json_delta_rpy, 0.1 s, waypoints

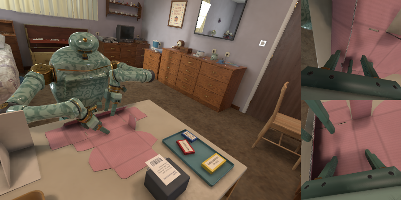R 599 -74 18, 0 66 -75, 100 1 0, 80. L 533 -4 60, 10 -26 -96, 100 2 10, 60. Base. Camera 1230 -380 550, -64 63 -45, 65 75 13

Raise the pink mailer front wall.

{"right": {"position": {"x": -1.7, "y": 2.9, "z": -9.9}, "rotation": {"roll": -0.6, "pitch": 0.6, "yaw": 0.1}, "grip": 0.73}, "left": {"position": {"x": -21.8, "y": 32.3, "z": 37.0}, "rotation": {"roll": 0.3, "pitch": -0.3, "yaw": -0.1}, "grip": 0.54}, "base": {"forward": 0.1, "left": 0.0, "turn_left": 0.0}}
